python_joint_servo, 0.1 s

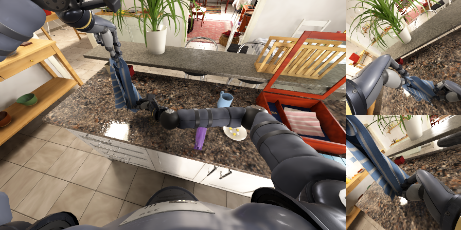R joints 64 22 -87 113 0 -58 148, 517 131 143, 23 88 -41, 97 -25 0, 0, tips 16 38 126, 24 51 126, 7 49 127, -10 42 56, -22 41 51. L joints 102 43 -70 106 70 -88 53, 562 146 355, 13 -2 -99, -98 14 -13, 0, tips 13 -34 125, 23 -46 124, 8 -50 126, -10 -43 56, -22 -42 51. Torso joints 752. Base. Head -6 52. Camera 125 -7 547, 62 -6 -78, -10 -100 0
right.servo_j([1.110, 0.385, -1.522, 1.977, -0.004, -1.008, 2.589])
right.gripper.move(0.000)
right.move_thumb(0.016, 0.038, 0.126)
right.move_index(0.024, 0.051, 0.126)
right.move_middle(0.007, 0.049, 0.127)
right.move_ring(-0.010, 0.042, 0.056)
right.move_little(-0.022, 0.041, 0.051)
left.servo_j([1.783, 0.748, -1.222, 1.857, 1.224, -1.541, 0.922])
left.gripper.move(0.000)
left.move_thumb(0.013, -0.034, 0.125)
left.move_index(0.023, -0.046, 0.124)
left.move_middle(0.008, -0.050, 0.126)
left.move_ring(-0.010, -0.043, 0.056)
left.move_little(-0.022, -0.042, 0.051)
torso.move(0.752)
base.move(0.000, 0.000, 0.000)
head.move(-0.099, 0.902)

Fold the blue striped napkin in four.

right.servo_j([1.116, 0.392, -1.524, 1.989, -0.003, -1.017, 2.581])
right.move_thumb(0.016, 0.053, 0.121)
right.move_index(0.022, 0.045, 0.124)
right.move_middle(0.006, 0.042, 0.123)
right.move_ring(-0.011, 0.043, 0.056)
right.move_little(-0.021, 0.040, 0.052)
left.servo_j([1.779, 0.757, -1.217, 1.859, 1.233, -1.531, 0.903])
left.move_thumb(0.016, -0.053, 0.119)
left.move_index(0.021, -0.040, 0.122)
left.move_middle(0.006, -0.042, 0.122)
